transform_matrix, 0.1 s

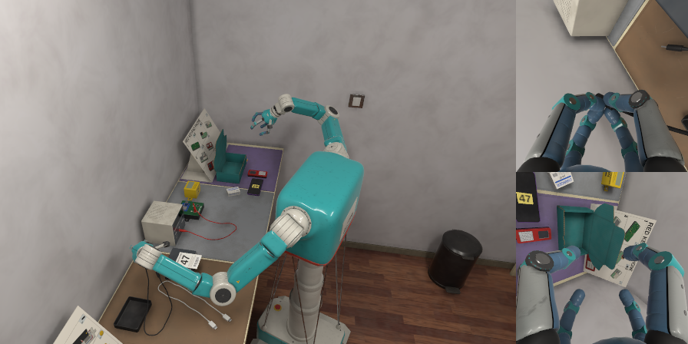R 483 -315 390, 66 12 -74, 73 -33 60, 69, tips 0 -42 123, 41 0 123, 0 41 123, -41 0 123. L 553 509 205, 70 -39 -60, -72 -42 -56, 4, tips 0 12 121, 4 0 117, 0 -6 118, -13 0 121. Base. Camera -324 1164 1319, 38 -71 -59, -87 -49 2
right matrix: 0.174 0.728 0.663 0.483 0.935 -0.334 0.122 -0.315 0.310 0.599 -0.739 0.390; gripper: 0.069; thumb: 0.000 -0.042 0.123; index: 0.041 0.000 0.123; middle: 0.000 0.041 0.123; ring: -0.041 0.000 0.123
left matrix: 0.034 -0.716 0.697 0.553 -0.818 -0.421 -0.392 0.509 0.574 -0.557 -0.600 0.205; gripper: 0.004; thumb: 0.000 0.012 0.121; index: 0.004 0.000 0.117; middle: 0.000 -0.006 0.118; ring: -0.013 0.000 0.121
base: 0.000 0.000 0.000

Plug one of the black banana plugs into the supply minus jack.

right gripper: 0.070; index: 0.042 0.000 0.123; middle: 0.000 0.042 0.123
left matrix: -0.014 -0.669 0.743 0.551 -0.790 -0.448 -0.419 0.506 0.613 -0.592 -0.522 0.264; gripper: 0.000; thumb: 0.000 -0.006 0.110; index: -0.013 0.000 0.105; middle: 0.000 0.013 0.104; ring: 0.013 0.000 0.103
